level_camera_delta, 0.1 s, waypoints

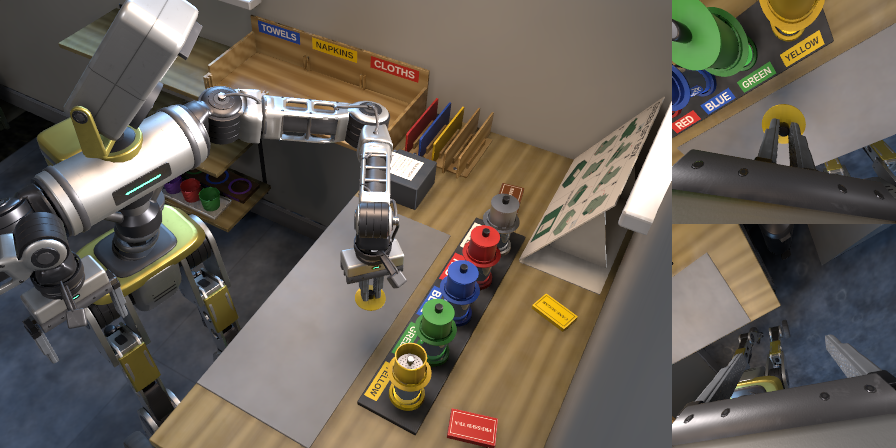R -402 861 594, 0 100 0, -72 0 -70, 110. L 52 1052 810, 0 100 1, -96 0 -27, 14. Base. Camera 1209, -1 73 69, 100 2 0

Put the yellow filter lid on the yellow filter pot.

R500500500 L539467416499499499495 B500500500
